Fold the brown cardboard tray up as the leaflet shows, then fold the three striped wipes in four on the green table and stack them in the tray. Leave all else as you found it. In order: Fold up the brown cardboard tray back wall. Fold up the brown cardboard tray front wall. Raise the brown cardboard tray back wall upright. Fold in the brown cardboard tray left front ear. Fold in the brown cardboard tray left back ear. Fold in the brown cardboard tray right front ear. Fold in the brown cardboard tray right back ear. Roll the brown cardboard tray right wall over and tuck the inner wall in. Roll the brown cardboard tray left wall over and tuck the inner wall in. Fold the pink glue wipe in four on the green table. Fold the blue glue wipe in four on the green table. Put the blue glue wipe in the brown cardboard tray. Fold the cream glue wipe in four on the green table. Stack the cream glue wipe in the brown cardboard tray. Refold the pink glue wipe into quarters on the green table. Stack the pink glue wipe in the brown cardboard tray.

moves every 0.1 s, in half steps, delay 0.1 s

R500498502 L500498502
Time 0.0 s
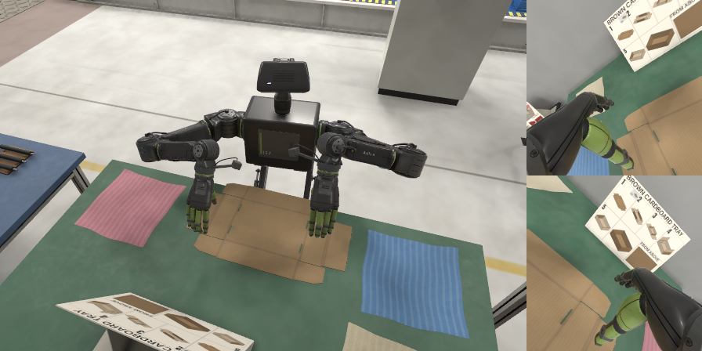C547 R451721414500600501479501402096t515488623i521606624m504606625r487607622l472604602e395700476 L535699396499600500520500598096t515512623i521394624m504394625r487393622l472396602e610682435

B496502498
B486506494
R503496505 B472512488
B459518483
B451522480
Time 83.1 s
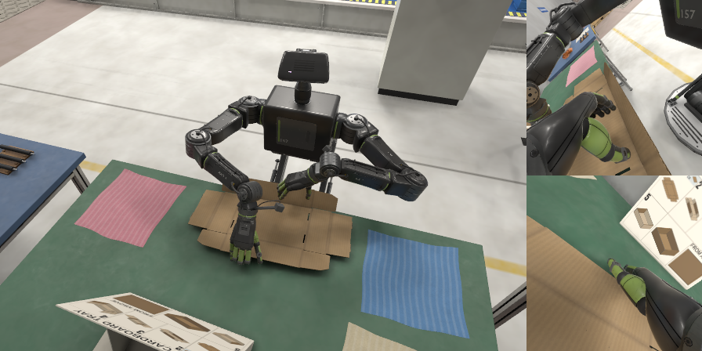C547 R483751399502600507476507403000t565596580i523580605m504584611r487578606l468597606e438697478 L526735447500600500597500474076t515499624i521408625m504407625r488407622l473407608e620710435

L491504467
L493508468500498500500
L493512468e492502498
L492516470e493502496
L492518472
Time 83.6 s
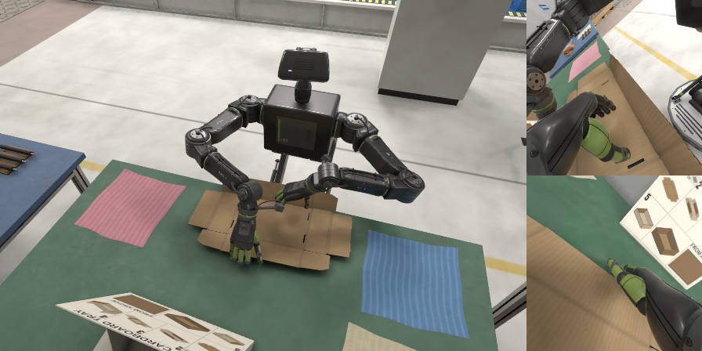C547 R484751399502600507476507403000t565596580i523580605m504584611r487578606l468597606e438697478 L523737437500600500597500475076t515499624i521408625m504407625r488407622l473407608e617711435

L495522476
L494518478500500500500
L497520487
L499516496
L500510500
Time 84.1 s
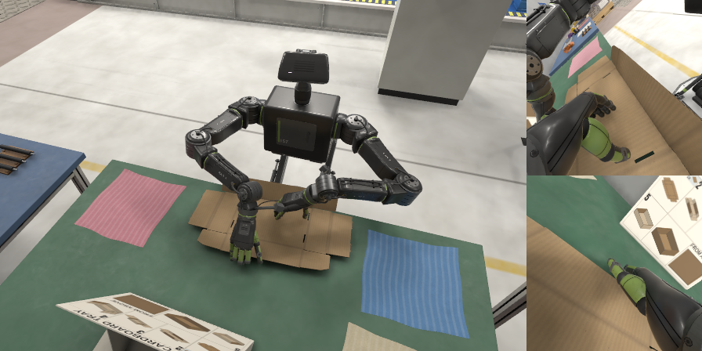C547 R483751399502600507476507403000t565596580i523580605m504584611r487578606l468598606e438698478 L522743431500600501597500475076t515499624i521408625m504407625r488407622l473407608e616714434

hold
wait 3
L500500502
L500502502
L499502504
L499502504
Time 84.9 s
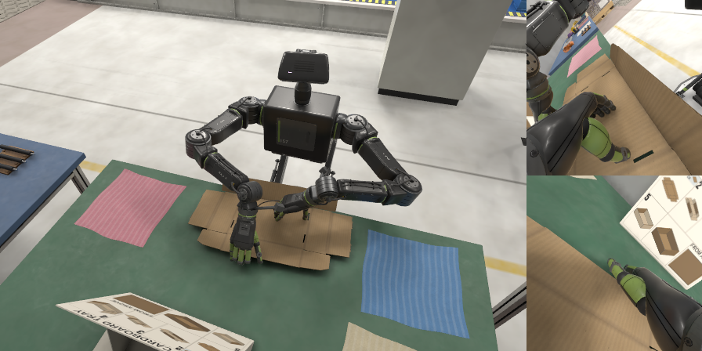C547 R483751399502600507476507403000t565596580i523580605m504584611r487578606l468598606e438698478 L522745431500600500597500475076t515499624i521408625m504407625r488407622l473407608e616715434

L500502502
L500504502
L500504502m500501500
L500496502
hold
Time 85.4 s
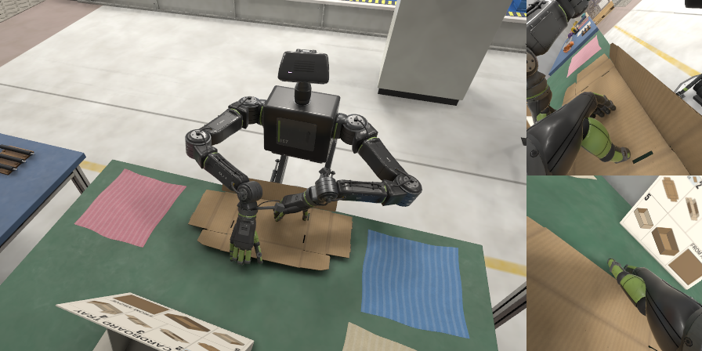C547 R483751399502600507476507403000t565596580i523580605m504584611r487578606l468598605e438698478 L522746431500600500597501475076t515499624i521408625m504407625r488407622l473407608e616715434

hold
hold
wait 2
R501498506 L500498502
R500498508
R500498508
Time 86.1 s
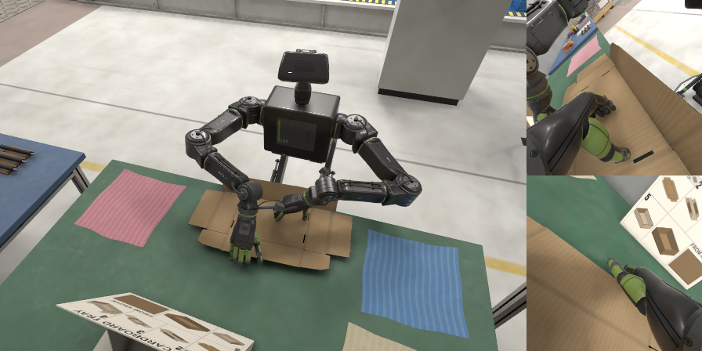C547 R484751399502600507476507403000t565596580i523580605m504584611r487578606l468599605e438698478 L522745431500600500597500475076t515499624i521408625m504408625r488407622l473407608e616715434

R502498509
R502498511
R502498509
R501498506
hold
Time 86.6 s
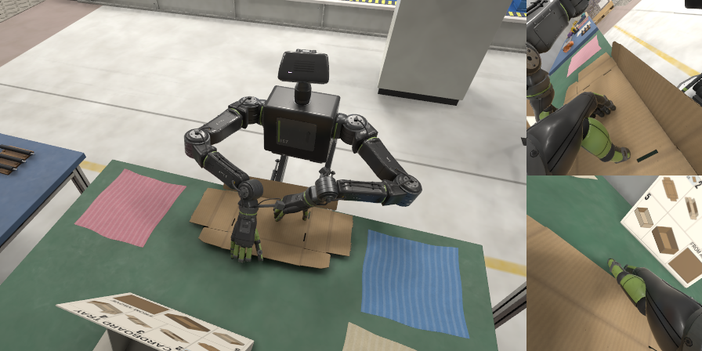C547 R484751401502600507476507403000t565596580i523580605m504584611r487578606l468599605e437698478 L522745431500600500597500475076t515499624i521408625m504408625r488407622l473407608e616715434

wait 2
L500500502
L501502504
L501506506
L500506508
Lm501499500
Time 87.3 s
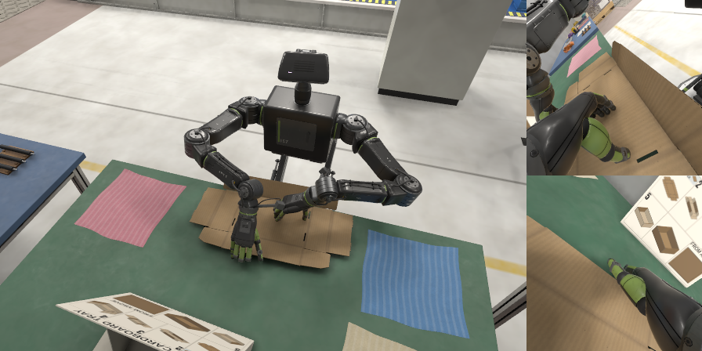C547 R484752401502600507476507403000t565596580i523580605m504584611r487578606l468599605e437698479 L522746431499600500597501475076t515499624i521408625m503408625r488407622l473407608e617715434

hold
L501502504
hold
Lm502499501
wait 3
R501498504
R502498509 Lm500500501
R502498511
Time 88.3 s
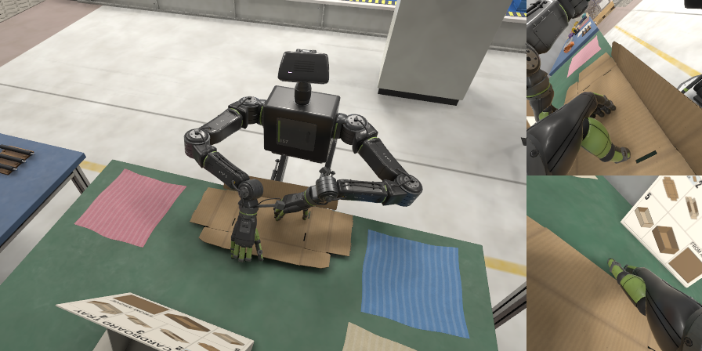C547 R484752401502600507476507403000t565596580i523580605m504584611r487578606l468599605e437698479 L522746432499600500597501475076t515499624i521408625m505407625r488407622l473407608e617715435

R502498511 L500504502
R502496511
R502496511
L502502502m499500500
R501498504 Lm498500500
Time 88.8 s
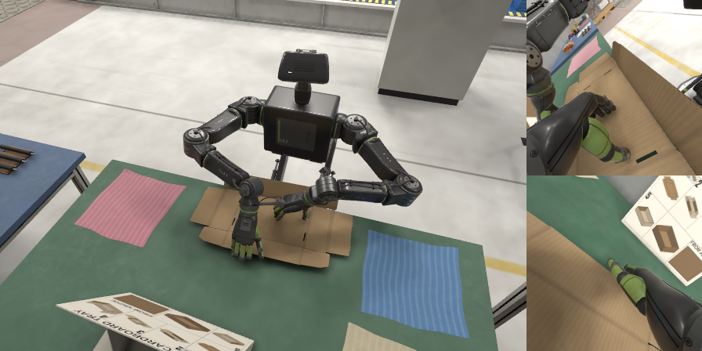C547 R485752403502600507476507403000t565596580i523581605m504584611r487579606l468599605e436698479 L522746432499600500597501475076t515499624i521408625m505408626r488407622l473407608e617716435

L500502500m498500500
L500502500
hold
L500508500
L500514500
L502518500
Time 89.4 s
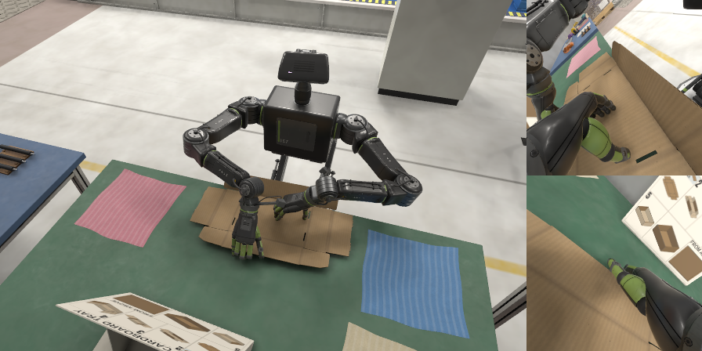C547 R485752404502600507476508403000t565596580i523581605m504584611r487579606l468599605e436698479 L522746432499600500597501474076t515499624i521408625m504407625r488407622l473407608e617716435

L502518500
L502520500
L502522500
L502524500
L502524500
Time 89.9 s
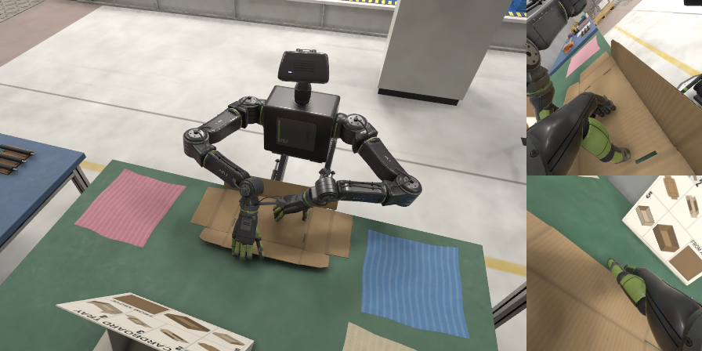C547 R485752404502600507476508403000t565596580i523581605m504584610r487579606l468599605e436698479 L522747432499600500597501475076t515499624i521408625m504408625r488407622l473407608e617716435

Lm499499502
Lt501499501
Lt501498501
Lm499498502
L504526501
R500492502 Lm499497502
R499486504498502502500 Lt501497500
R501480506496502501500
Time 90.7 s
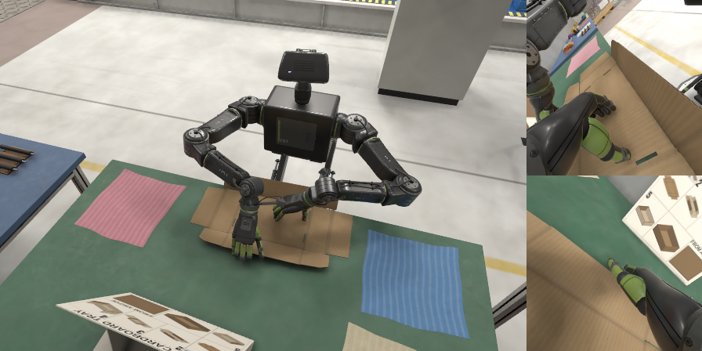C547 R485752404502600507476508403000t565596580i523581605m504584611r487579606l468599605e436698479 L522747432499600500597501475076t515500625i521408625m504409625r488407622l473407608e617716435

R500476508 Lm499496502
R502474511496500501500 Lt501497500
R501476513
R501476513498500502500 Lt501496501
R503476513498500502500
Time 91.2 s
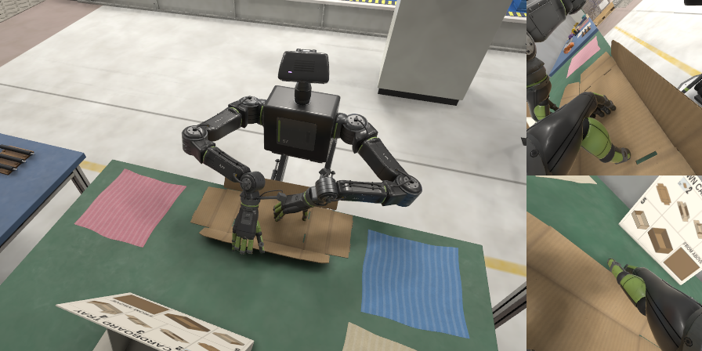C547 R485747406502600505475505403000t565596580i523582606m504584611r487580607l468599605e435696481 L522747432498600500597502474076t515500624i521408625m504408625r488407622l473407608e617717435

R503478515496500501500
R502480517 Lm499496501
R504480517498500502500
R504482517498502502500i500499499 Lm498496501
R504484519496500501500e494484509
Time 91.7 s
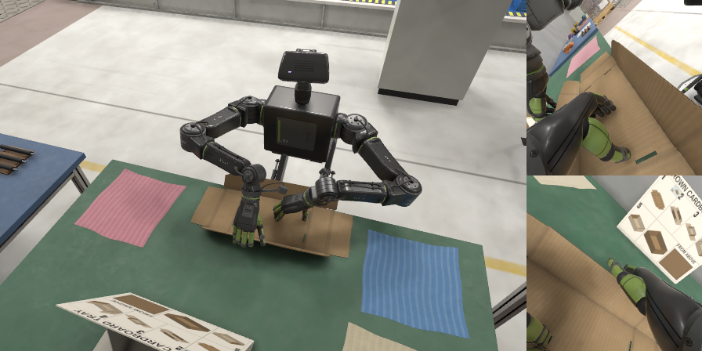C547 R486743410501600504475504403000t565596580i523582606m504584611r487580607l468599605e433693482 L522747432499600500597501474076t515499625i521408625m504408625r488407622l473407608e617717435

R504486521
R506488522498500502500 Lm498496502
R506490522 Lt501496500
R506492522498500502500
R505494524
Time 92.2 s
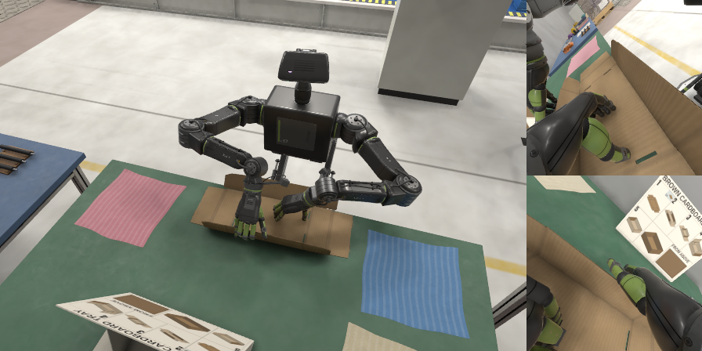C547 R488740415500600502475502403000t565596580i523582605m504584611r487581607l468599605e432691484 L522747432499600500597501474076t515499624i521408625m504408625r488407622l473407608e617716435

R505496524498500502500 Lm498495502
R505498524 L502528500
R505502524
R505504524
R506506522500500500500 Lt501496501
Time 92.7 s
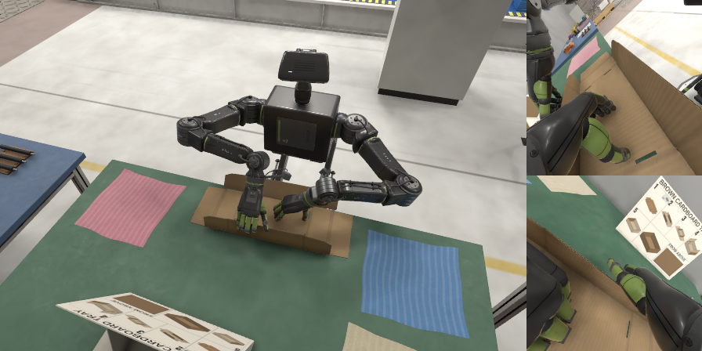C547 R489739421500600500475500403000t565596580i523582605m504584611r487581607l468599605e430690486 L522747432498600500597502474076t515499624i521408625m504408625r488407622l473407608e617717435

R506506522
R506508520i500499500 Lm498495501
R503508515 L502528500
hold
R501506504
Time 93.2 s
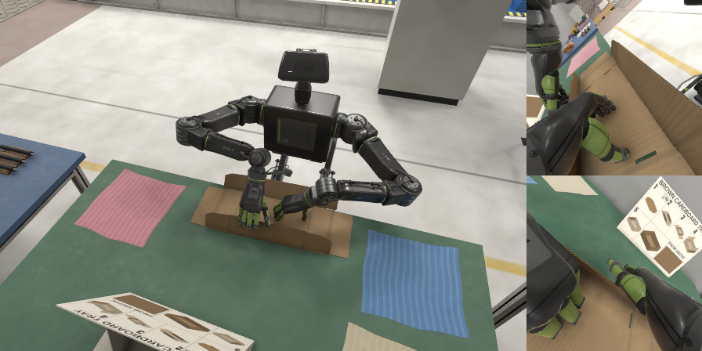C547 R491740425500600499475499403000t565596580i523582605m504585611r487581607l468599605e429690487 L522747432499600500597501474076t515499624i521408625m504408625r488407622l473407608e617717435

Lt502496501
hold
hold
R499506504
R498510508
R498512510502500498500 Lt502497500
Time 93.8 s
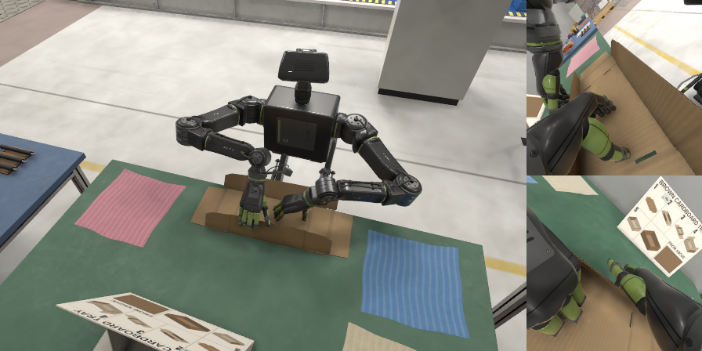C547 R491740425500600499476499403000t565596580i523582605m504585611r487581606l468599605e429690487 L522747432499600499597501474076t515498625i521408625m504407625r488407622l473407608e617716435

R497516514504498499500m500499500
R497518516504496499500
R497518516502496500500i500500501m500498500e492502507
R497518514502496500500i500499500r500499500e492502507
R499518514502496498500e492504507 Lm498496502
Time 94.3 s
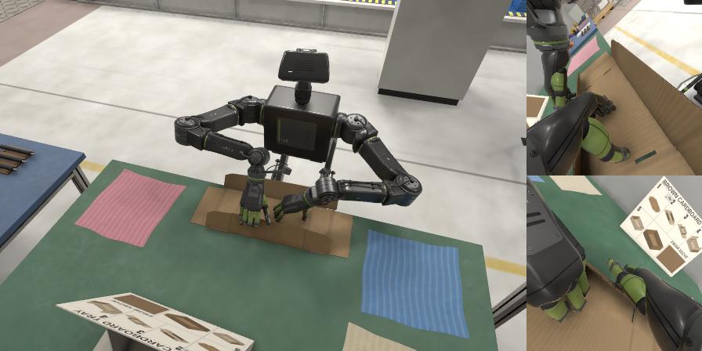C547 R491743428500600499479499402000t565596580i523582606m505585611r487579606l468599605e427691488 L522747432499600499597501474076t515498624i521408625m504407625r488407622l473407608e617716435

R499516512504496499500r500499500e495508503
R500516510504496501500e496508501
Ri500498499m500496500
Lt503497500
R498514508r500499500
Lt503497501
Lt503497501
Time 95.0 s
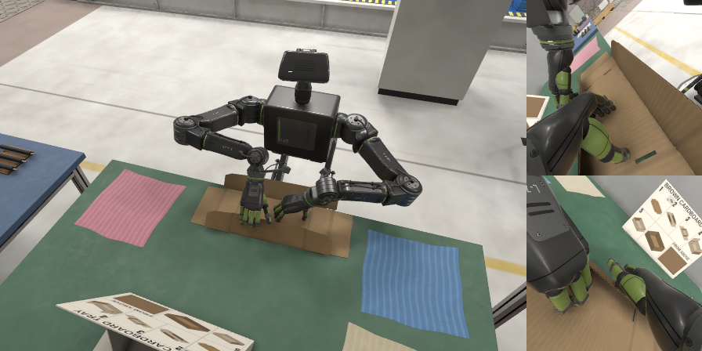C547 R491744430500600498482498402000t565596580i523583605m505587610r487579606l468599605e426691489 L522747432498600500597502474076t515499624i521408625m504407625r488407622l473407608e617717435

hold
R500516508
R500520510m500495500
R499522512 Lm499496501
R501522513
Rm500495500r500499500
hold
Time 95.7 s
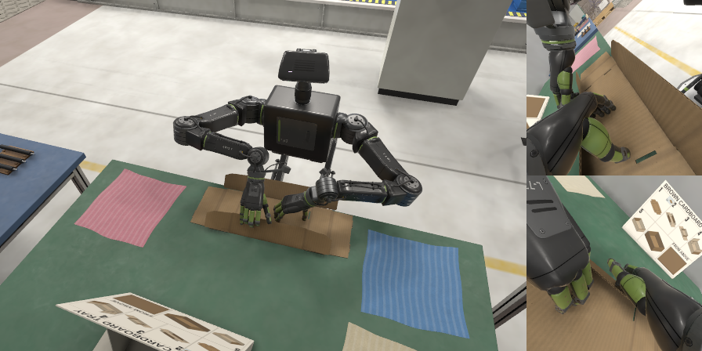C547 R491744430500600497482497402000t565596580i523583605m505587610r487580606l468599605e426692489 L522747432499600500597501474076t515499624i521408625m504407625r488407622l473407608e617717435

Lm498496501
Rm500494500
Rr500499501
hold
Ri500498501
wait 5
Lm498496502
Rm500493499
hold
Rr500499500
hold
R500520510
Rr500500501
hold
hold
hold
hold
Lt503498501
hold
hold
Ri500499501
hold
Lm498496501
Rm500492499
hold
hold
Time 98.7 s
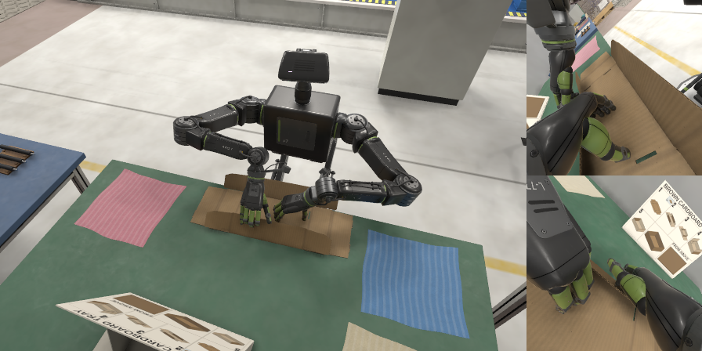C547 R491744430500600497482497402000t565596580i523583605m505587610r487580606l468599605e426692489 L522747432499600499597501474076t515499625i521408625m504408625r488407622l473407608e617716435

Lt504498500
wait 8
Lm498495502
hold
hold
R499516506511504498500
R498512500513506499500
R496506491511506498500
R494500482506506499500
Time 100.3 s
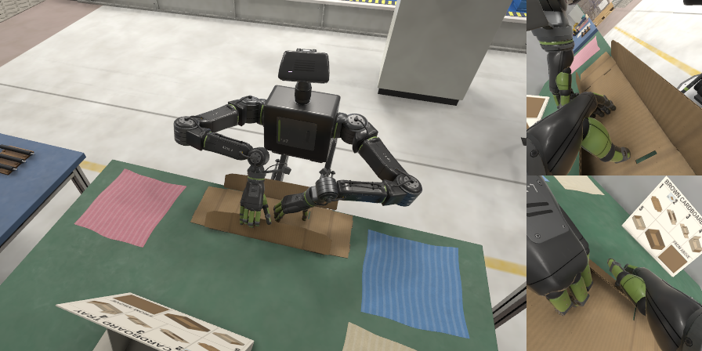C547 R491744429500600500479500402000t565596580i523582605m505586609r487580606l468599605e427691488 L522747432498600499597501474076t515499624i521408625m504408625r488407622l473407608e617717435

R491496478504506499500i500498499m500500502r500498499
R491494474502506498500 Lm498495501
R491492474
R493490474502500500500
R492486478
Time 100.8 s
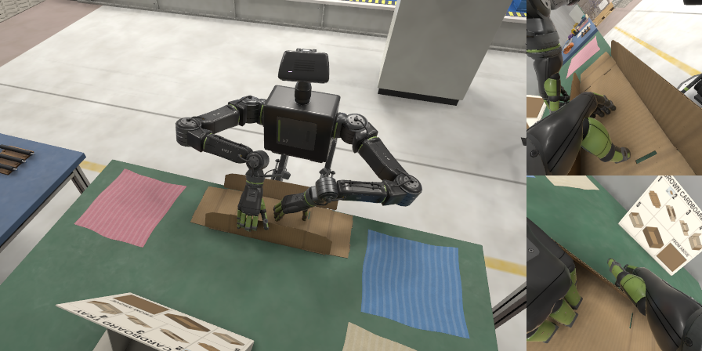C547 R489742423501600503475503403000t565596580i523580605m505584611r487579605l468599605e429691486 L522747432498600499597501474076t515499624i521408625m504408625r488407622l473407608e617717435

R492480480500498500500
R492476482500496500500
R491476484500496500500
R492480488e502490502
R494486490500498500500e501486504
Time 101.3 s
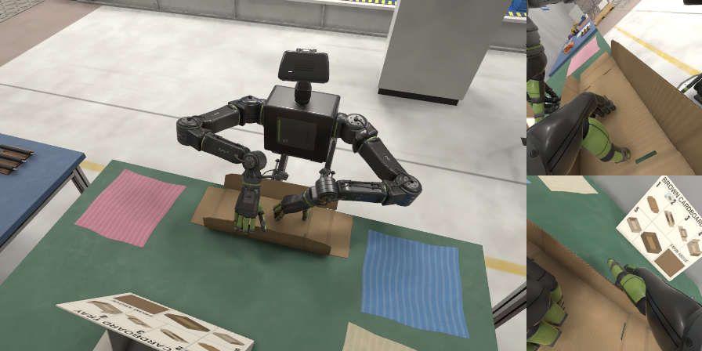C547 R487736418500600503478504403000t565596580i523580605m505584611r487578605l468599605e430689486 L522747432499600499597501474076t515499624i521408625m504408625r488407622l473407608e617717435

Re500494502
R498498498
hold
hold
hold
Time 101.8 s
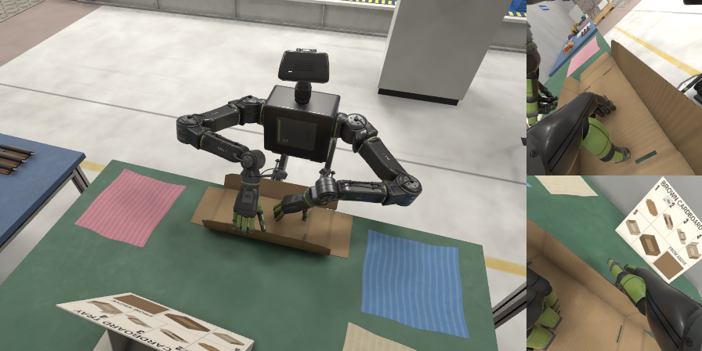C547 R486735417500600503478503402000t565596580i523580605m505584611r487578605l468599605e430688486 L522747432499600499597501474076t515499624i521408625m504408625r488407622l473407608e617716435

hold
R497502495
hold
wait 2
R496492499498496500500 L502512500
R490480500496490499500 L502500500
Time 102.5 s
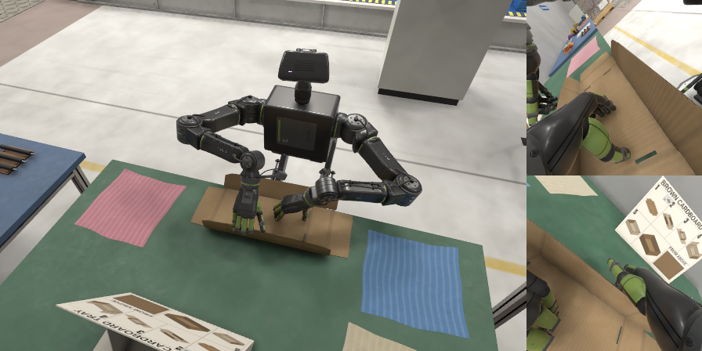C547 R486735417500600503478503402000t565596580i523580605m505584611r487578605l468599605e430688486 L522747432499600499597501474076t515499624i521408625m504408625r488407622l473407608e617716435

R482466500496482499500 L500498500
R477460503496478501500 Lt498501500
R473464511496476501500 L497496503t497502500m500499500
R469474522496476499500 L493494503
R465482529494476499500 L489492504m501502500
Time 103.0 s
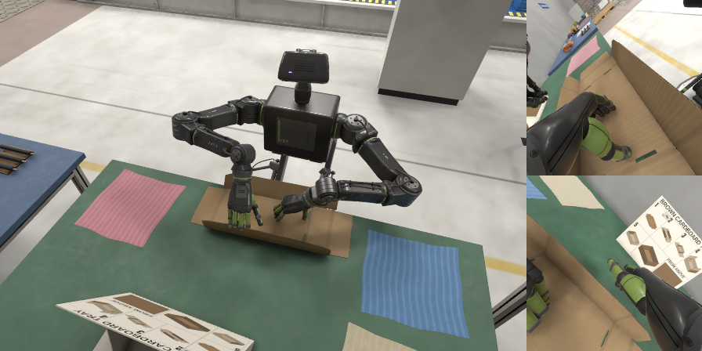C547 R481727417500600500495500400000t565596580i523580605m505584611r487578605l468599605e425688492 L522747432500600501597500475077t517498625i521408625m502404626r488407622l473407608e617716435

R464490533496476499500 L485490505m501504499
R464490535496476499500 L482492506t499500500
R464490533496474499500e467512550 L482496506500500498500m501502499
R464490535496474499500e468512552 L484498507
R464490533496476499500e471516551 L482496506
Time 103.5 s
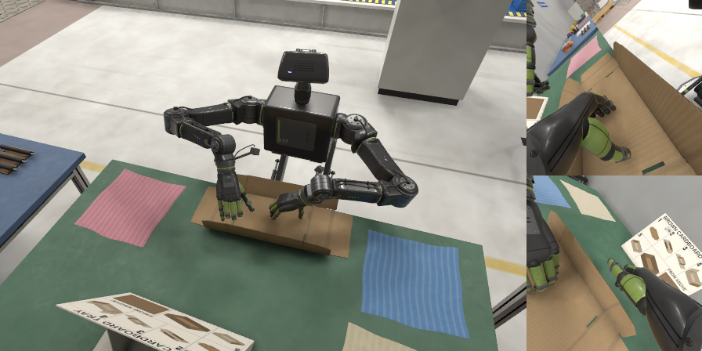C547 R471724425501600495518495402000t565596580i523580605m505584611r487578605l468599605e414691505 L518745433501600501597499475076t515499625i521408625m504407625r488407622l473407608e612715433

R471494529496480499500 L482496506
R481496521498486500500 L482498506
R492496510 L483500504
L485500505500502498500
L487498505
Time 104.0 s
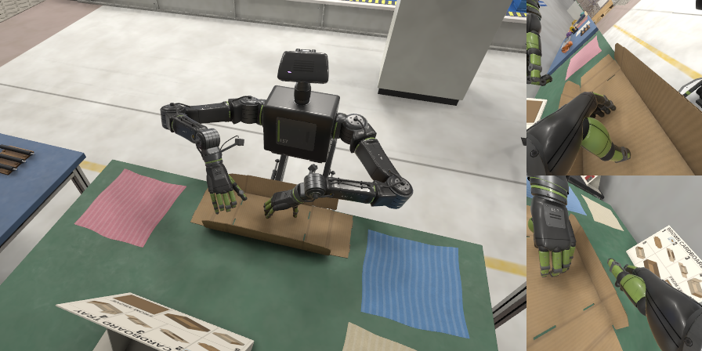C547 R465722431502600493533492406000t565596580i523580605m505584611r487578605l468599605e409694515 L513745434501600501597499475076t515499625i521408625m504407625r488407622l473407608e608715431

L491498504500500500500
hold
R502498502
L502498502
hold
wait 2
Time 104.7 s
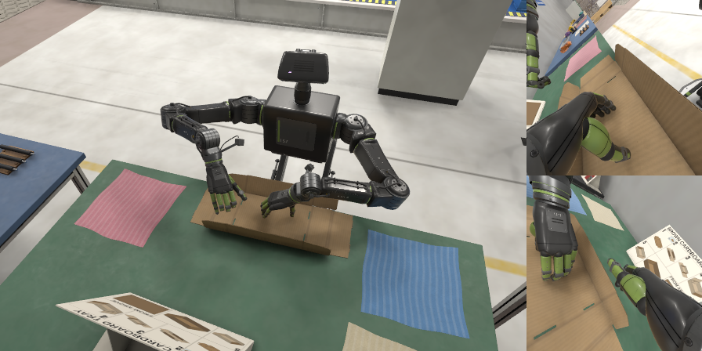C547 R465723431502600493533493406000t565596580i523580605m505584611r487578605l468599605e409694515 L511745435502600501597498474076t515499625i521408625m504407625r488407622l473407608e605715431

R502496502
R503496505
hold
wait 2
Rt502497502i499501503m500499500
Rt511479514i498506512m500491497r500496499l500499500
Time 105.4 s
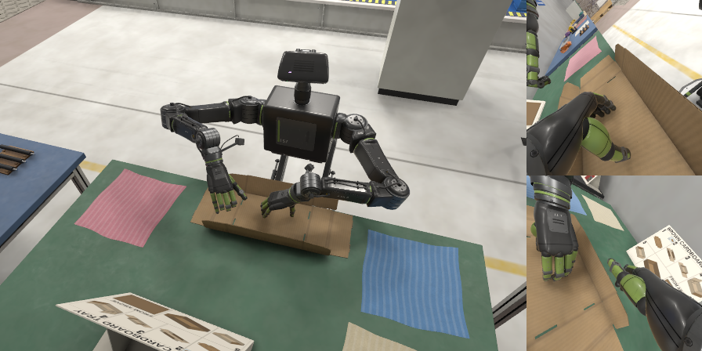C547 R465722431502600493533493406000t565596580i523580605m505584611r487578605l468599605e409694515 L511745435502600501597498474076t515499625i521408625m504407625r488407622l473407608e605715431

Rt507449532i495515518m500474487r500482495l501481505
Rt480421542i493518516m501465473r502468480l507452495
Rt443414531i494514508m501472472r503467468l510443468
Rt446439514r503481471l507462450
Rt465466499i499504499m501496491r501493483l505489461
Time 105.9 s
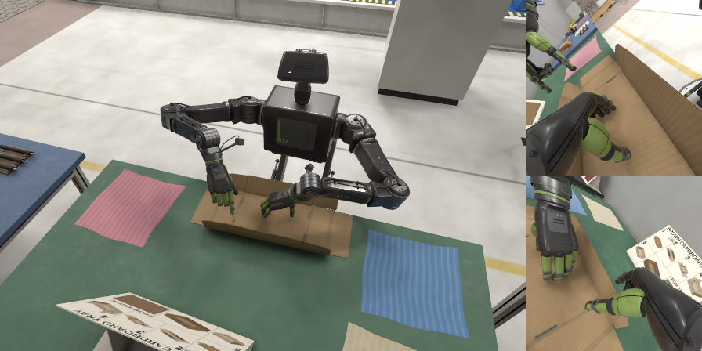C547 R465722431502600493533493406051t539509626i516602625m506547583r489543580l473540590e409694515 L511745435502600501597498474076t515499625i521408625m504407625r488407622l473407608e605715431

Rt487487497m501498494r500499493l503503482
Rt495495498m500498495r500499495l501501495
Rm500498497l501501497
Rr500500498
Rr500500499
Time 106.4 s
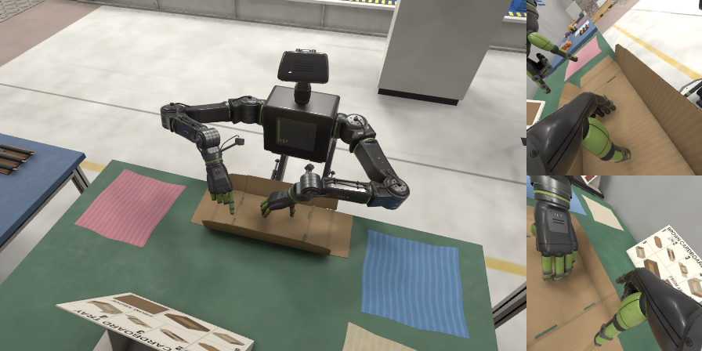C547 R465722431502600493533493406071t515488623i515604624m506544574r490540567l478539560e409694515 L511745435502600501597498474076t515499625i521408625m504407625r488407622l473407608e605715431

B498500500
B496500500
R502496502500498500500 B495500500
R502496502 B494500500
B492500500
B491500500
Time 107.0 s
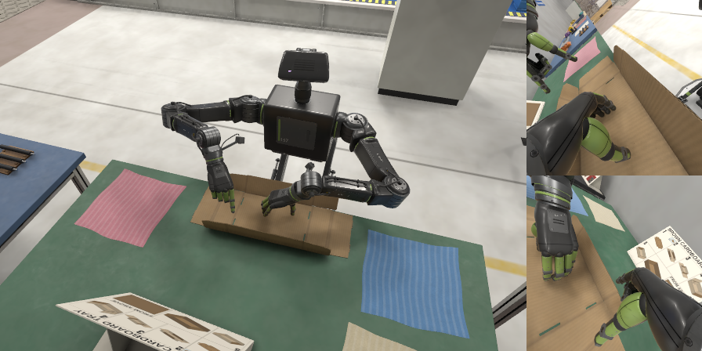C547 R466722433503600493534493406071t515488623i515604624m506543574r490540566l478539559e410694517 L511745437502600501597498474076t515499625i521408625m504407625r488407622l473407608e606715432

B490500500
B490500500
B490500500
B490500499
B490500499
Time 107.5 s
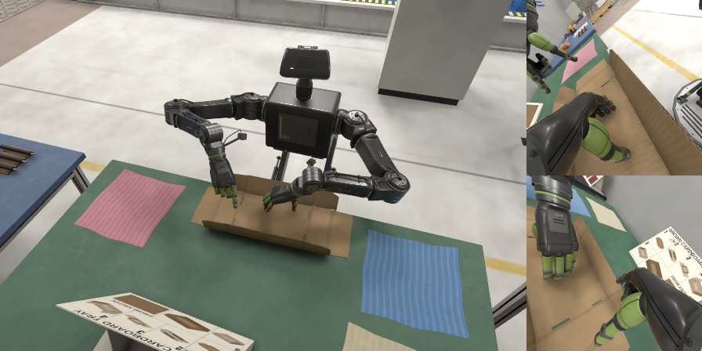C547 R467722438503600493534493406071t515488623i515604624m506543574r490540566l478539559e412694521 L513745442502600501597498474076t515499625i521408625m504407625r488407622l473407608e607715437

B491500500
B493500500
B494500500
L500500500 B495500500
hold
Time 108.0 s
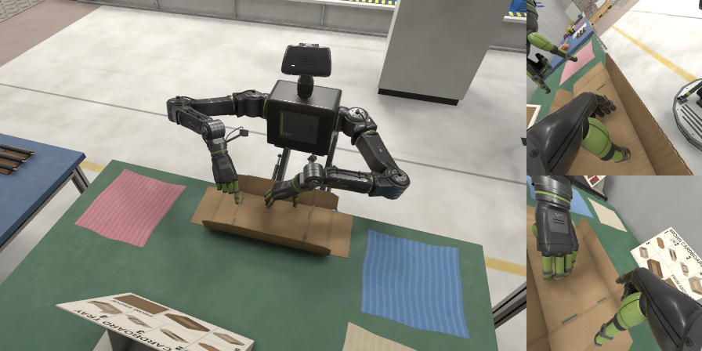C547 R468722442503600493534493406071t515488623i515604624m506543574r490540566l478539559e413694526 L514745446502600501597498474076t515499625i521408625m504407625r488407622l473407608e609715442

hold
hold
B499500500
hold
B498500500
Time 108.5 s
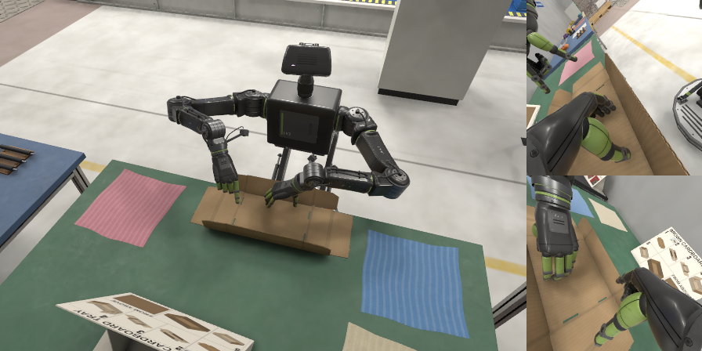C547 R469722443503600493534493406071t515488623i515604624m506543574r490540566l478539559e413694527 L515746447502600501597498474076t515499625i521408625m504407625r488407622l473407608e609715442

hold
B498500500
B497500500
B497500500
B497500500
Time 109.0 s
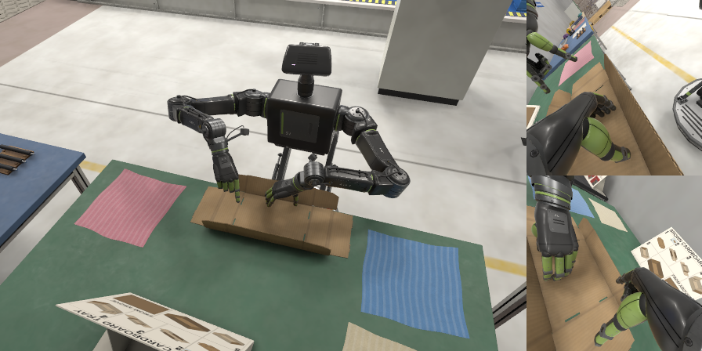C547 R469722444503600493534493406071t515488623i515604624m506543574r490540566l478539559e414694528 L515745448502600501597498474076t515499625i521408625m504407625r488407622l473407608e609715443

B496500500
B496500500
B496500500
B496500500
B495500500
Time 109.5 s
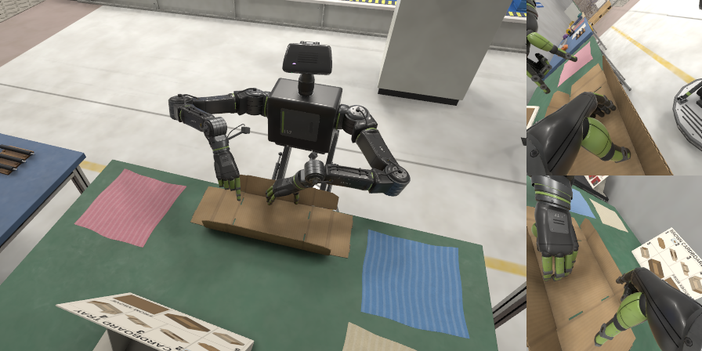C547 R470722446503600493534493406071t515488623i515604624m506543574r490540566l478539559e414694530 L516745450502600501597498474076t515499625i521408625m504407625r488407622l473407608e610715445

B495500500
B495500500
B495500500
B495500500
B495500500
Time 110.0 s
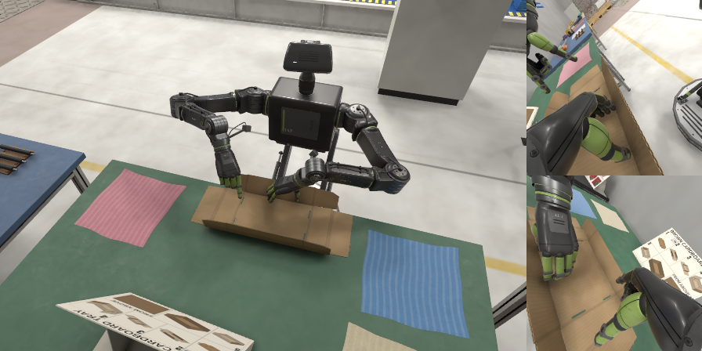C547 R471722449503600493534493406071t515488623i515604624m506543574r490540566l478539559e415694532 L516745452502600501597499474076t515499625i521408625m504407625r488407622l473407608e611715448

B494500500
B494500500
B494500500
B495500500
B495500500
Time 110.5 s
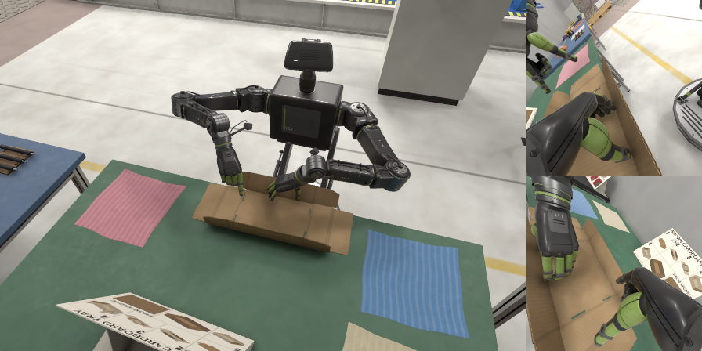C547 R472722452503600493534493406071t515488623i515604624m506543574r490540566l478539559e416694535 L517745455502600501597499474076t515499625i521408625m504407625r488407622l473407608e612715451

B495500500
B495500500
L502498502 B495500499
B495500499
B496500500
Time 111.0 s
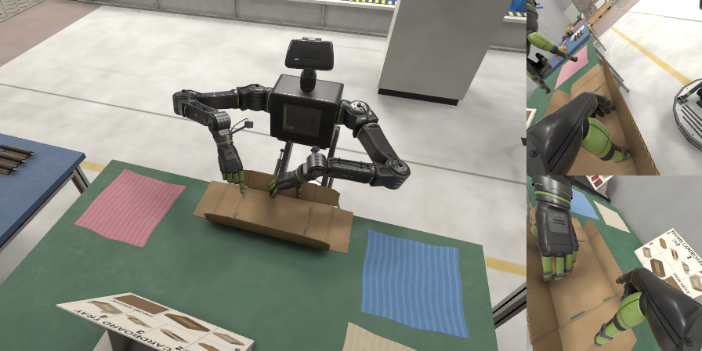C547 R472722454503600493534493406071t515488623i515604624m506543574r490540566l478539559e417694538 L518745458502600501597499474076t515499625i521408625m504407625r488407622l473407608e613715453

B496500501
B496500500
B496500500
B497500500
B497500500
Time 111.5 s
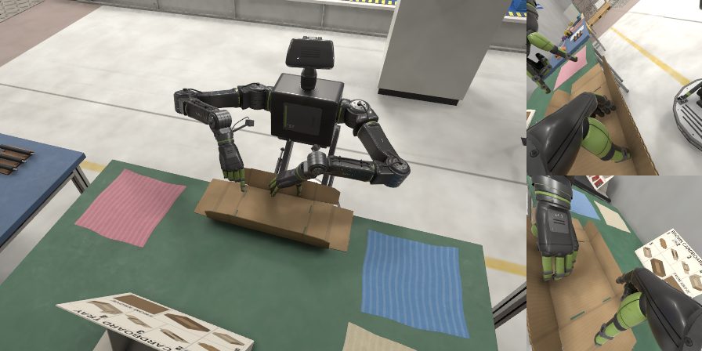C547 R473722456503600493534493406071t515488623i515604624m506543574r490540566l478539559e418694540 L519745460502600501597499474076t515499625i521408625m504407625r488407622l473407608e613715455

B497500500
hold
B499500500
B499500500
hold
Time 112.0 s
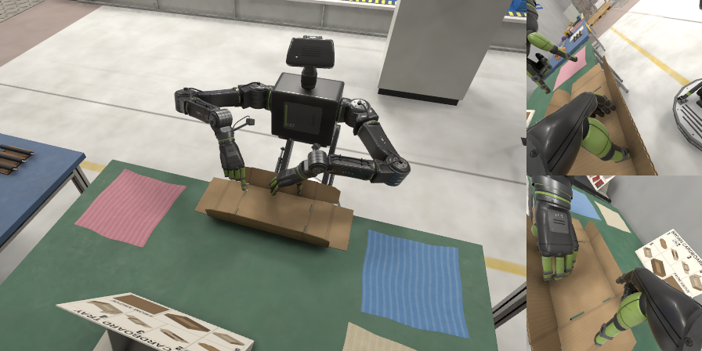C547 R474722457503600493534493406071t515488623i515604624m506543574r490540566l478539559e418694541 L519745461502600501597499474076t515499625i521408625m504407625r488407622l473407608e614715456

B499500500
hold
hold
hold
hold
